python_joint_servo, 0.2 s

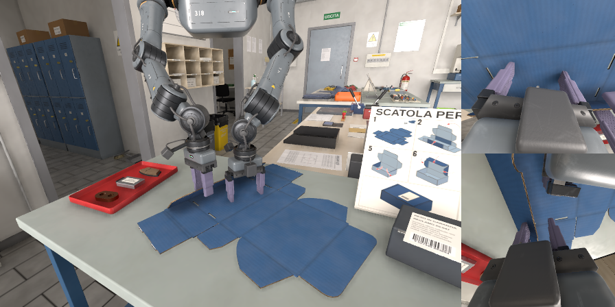R joints 36 3 -44 42 -50 -55 -46, 514 -63 57, 4 3 -100, 77 63 5, 40. L joints 42 1 -67 32 -52 -38 119, 480 64 15, 0 0 -100, 36 -93 0, 93. Torso joints 644. Base. Camera 1090 13 377, -94 1 -35, 3 100 -4
right.servo_j([0.634, 0.049, -0.771, 0.738, -0.875, -0.953, -0.811])
right.gripper.move(0.040)
left.servo_j([0.735, 0.012, -1.173, 0.562, -0.901, -0.656, 2.078])
left.gripper.move(0.093)
torso.move(0.644)
base.move(0.000, 0.000, 0.000)

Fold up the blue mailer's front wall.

right.servo_j([0.681, -0.023, -0.813, 0.541, -0.744, -0.853, -0.925])
left.servo_j([0.734, -0.011, -1.179, 0.517, -0.892, -0.658, 2.063])
left.gripper.move(0.094)
torso.move(0.643)
